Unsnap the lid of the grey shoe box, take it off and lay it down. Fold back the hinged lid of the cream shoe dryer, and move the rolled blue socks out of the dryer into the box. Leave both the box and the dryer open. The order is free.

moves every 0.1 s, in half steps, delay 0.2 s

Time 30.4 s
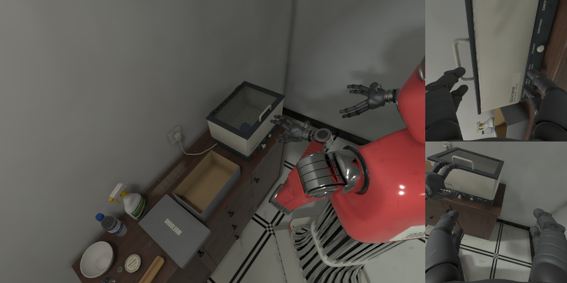C551 R629703454429550549545479587126t518426647i518574646m482574647r482426647e739681379 L548729444426530561523595481109t518563647i518437647m482437647r482563647e539727347

hold
L487502522
L472504544e487490530
L460504550
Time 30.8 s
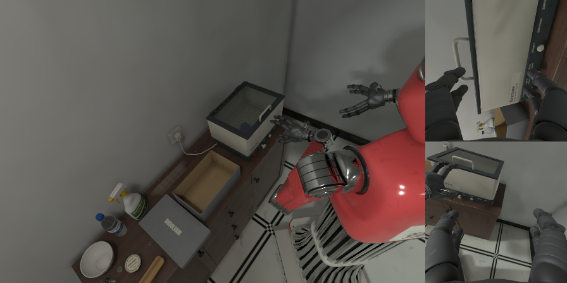C551 R630703454429550549545479587126t518426647i518574646m482574647r482426647e739681379 L548729444426530561523595481110t518563647i518437647m482437647r482563647e539727347

L460502540
L465500529
L473494521
L484480513500500497500
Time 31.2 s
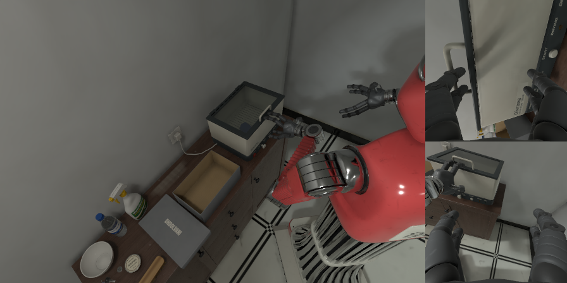C551 R629703454429550549545479587126t518426647i518574646m482574647r482426647e739681379 L540731454426530561523595481109t518563647i518437647m482437647r482563647e536726352

L490464508496500495500
L494448505495500494500
L491434506494500491500
L487418508490500486500i500497499m500498499
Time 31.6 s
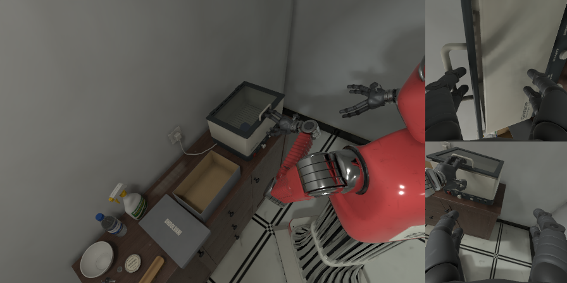C551 R630703454429550549545479587126t518426647i518574646m482574647r482426647e739681379 L537727456427532560525595479108t518563647i518439647m482439647r482563647e534725354

L485406511485500482500m500497499e532488542
L479396517485500482500i500496499e564488547
L471396524485500482500e586484555
L462400530489500488500i500496499e580474563
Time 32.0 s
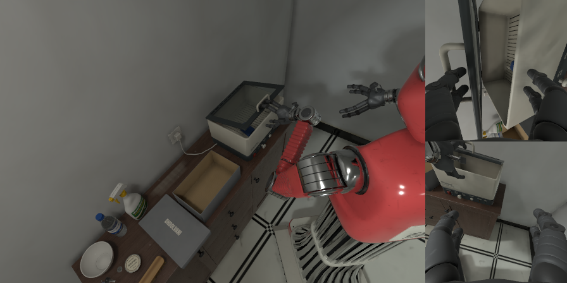C551 R629703454429550549545479587126t518426647i518574646m482574647r482426647e739681379 L535711458431544557534590472108t518563647i518439647m482438647r482563647e536723360

L455406537492500490500m500497500e546460574
L446410543495498494500i500496499
L441414546495498494500
L437422549496500495500m500498499
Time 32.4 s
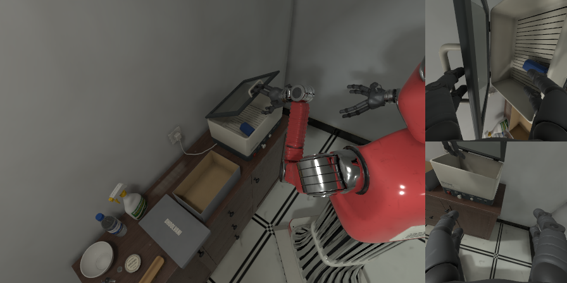C551 R630703454429550549545479587126t518426647i518574646m482574647r482426647e739681379 L527692465435554554542584465109t518563647i518438647m482437647r482563647e551718373

L433426554495500494500m500498499
L429430556494500491500
L429438556492500487500e494420569
L429446556490500486500e494416564
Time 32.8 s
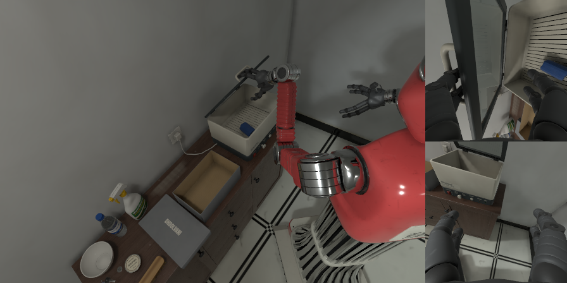C551 R630703454429550549545479587126t518426647i518574646m482574647r482426647e739681379 L514677475438559551545581462110t518563647i518437647m482437647r482563647e546705389

L435454555489500488500
L429462556489500488500i500497499
L428470555490502486500
L433478551492502487500
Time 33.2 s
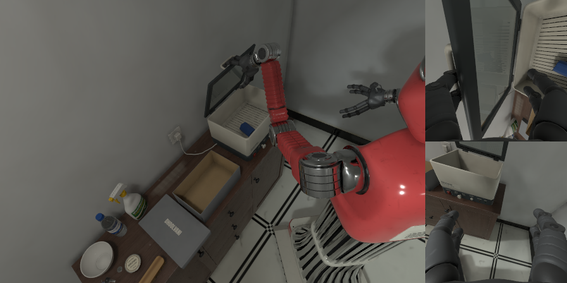C551 R630703454429550549545479587126t518426647i518574646m482574647r482426647e739681379 L500667487444569546553573456110t518563647i518437647m482436646r482563647e543688402

L436484550491500489500m500499500e471412528
L446490543491500489500e479410527
L456494535491500489500e480414518
L467496526492500490500m500500499
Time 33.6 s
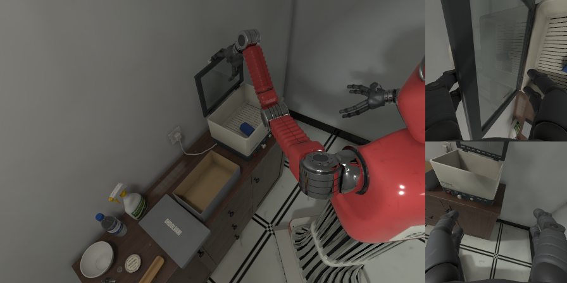C551 R629703454429550549545479587126t518426647i518574646m482574647r482426647e739681379 L486664498451577540559564451111t518563647i518436646m482436646r482563647e536669410

L475494519494500491500
L486482510496500495500e495446504
L496464502m500500501
L510442492i500499500
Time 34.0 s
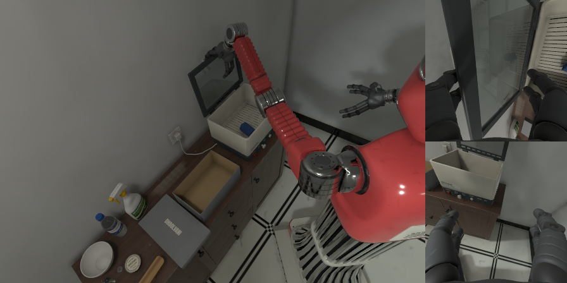C551 R630703454429550549545479587126t518426647i518574646m482574647r482426647e739681379 L480664503457583535564556447110t518563647i518437646m482436646r482563647e531652413

L514428488i500502501m500501501
L511444488
hold
hold
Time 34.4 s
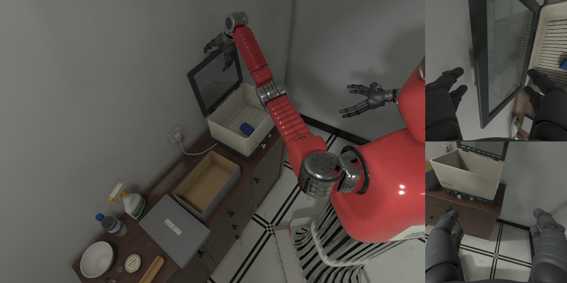C551 R629703454429550549545479587126t518426647i518574646m482574647r482426647e739681379 L481652502457583535564556447112t518563647i518435646m482436647r482563647e532643414

hold
L517482483505492496500t500497500i500503500m500503500r500498500
L537472465511480495500t500493500i500506500m500507500r500494500
L548502446512466489500t500490500i500510500m500510500r500491500
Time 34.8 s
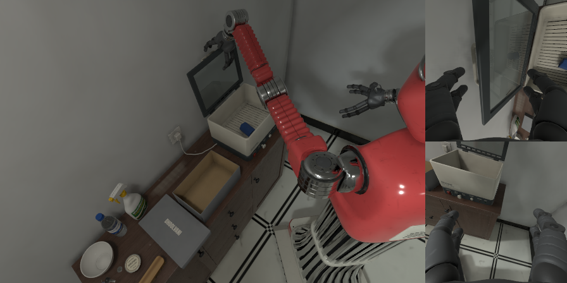C551 R629703454429550549545479587126t518426647i518574646m482574647r482426647e739681379 L482652502457583535564556447110t518563647i518437647m482437647r482563647e533642414

L543548435511456484500t500490500i500511500m500511500r500489500e564588499
L532590437507450480500t500493500i500510500m500505500r500491500
L523608446501452481500t500495500i500504500m500505500r500496500
L520612458498456482500t500503500m500502500
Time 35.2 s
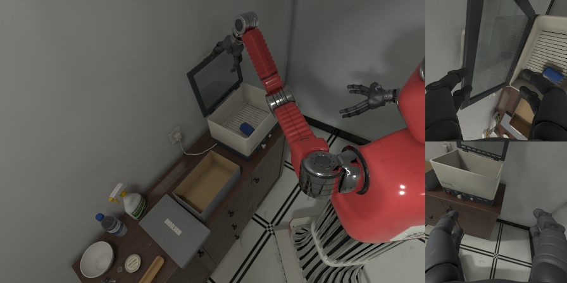C551 R630703454429550549545479587126t518426647i518574646m482574647r482426647e739681379 L490655491456584532579553470089t518552647i518447647m482448647r482553647e541654414

L521614463498458479500t500502500i500507500m500510500r500493500
L525616468497460476500t500503500i500501500m500501500r500499500
L527616472494460477500t500497500i500501500m500501500r500499500
L530616475494460474500t500496500
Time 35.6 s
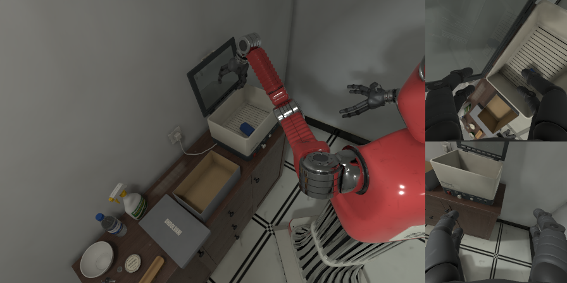C551 R629703454429550549545479587126t518426647i518574646m482574647r482426647e739681379 L495679482461590518591541497084t518552647i518453647m482453647r482548647e550669411

L531612473497460473500m500499500
L533612470498458472500
L533612467498456472500e513538482
L532608464498456472500e512540479
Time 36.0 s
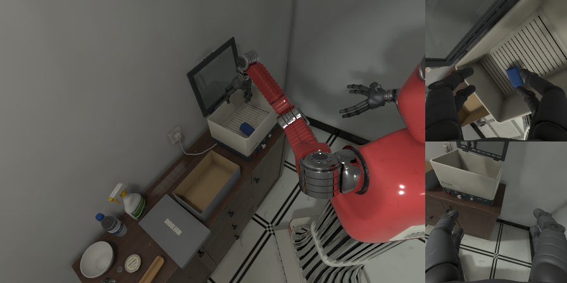C551 R629703454429550549545479587126t518426647i518574646m482574647r482426647e739681379 L501704477475597506595523523081t518549647i518452647m482452647r482548647e554677408

L533608460499456470500
L526588462500462476500
L522566469501470481500
L511534481501484491500
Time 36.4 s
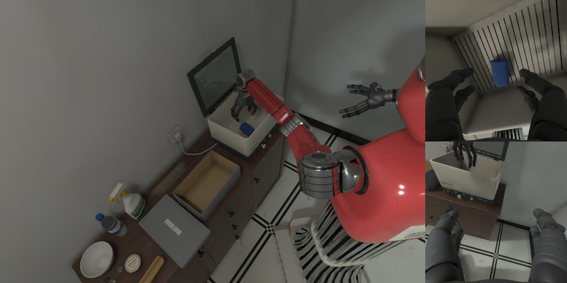C551 R629703454429550549545479587126t518426647i518574646m482574647r482426647e739681379 L508726469494600500586505551080t518549647i518452647m482452647r482548647e557684404

hold
hold
hold
hold
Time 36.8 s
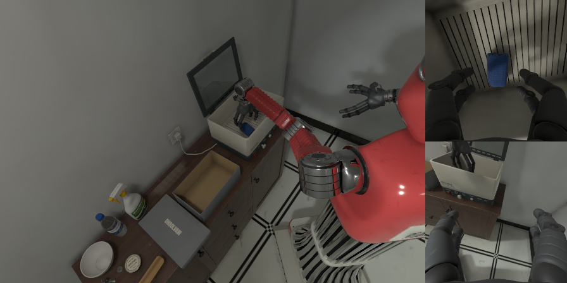C551 R629703454429550549545479587126t518426647i518574646m482574647r482426647e739681379 L510733466500600500580500560080t518549647i518452647m482452647r482548647e559688402

hold
L500494500
hold
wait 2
L505520496500496500500
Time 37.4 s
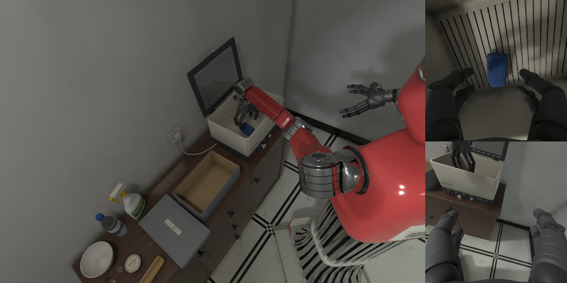C551 R630703454429550549545479587126t518426647i518574646m482574647r482426647e739681379 L510733466500600500581500559080t518549647i518452647m482452647r482548647e559688402

L511542495500492500500
L511558495
L505556496t500499500i500501500m500502500r500499500
L500548497t500495500i500505500m500505500r500496500
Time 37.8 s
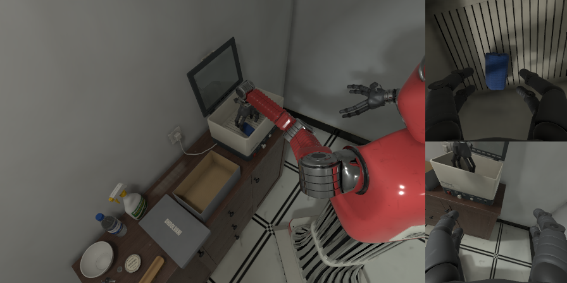C551 R630703454429550549545479587126t518426647i518574646m482574647r482426647e739681379 L512739466500600500578500562080t518549647i518452647m482452647r482548647e560689401

L500538497t500492500i500508500m500509500r500492500
L500526497t500489500i500511500m500511500r500489500
L501516498t500490500i500512500m500512500r500488500
Lt500490500i500512500m500512500r500488500
